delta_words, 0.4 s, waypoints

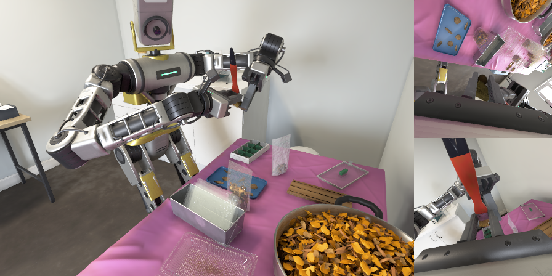R 73 187 691, 71 7 70, 67 25 -70, 25. L 110 224 706, -43 79 -43, -16 -53 -83, 23. Base. Camera 520, -1 42 91, 100 4 0

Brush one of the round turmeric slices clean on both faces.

R left 1 near 1 tipaway 0 close 10 L right 0 tipaway 0 close 1 B500500500
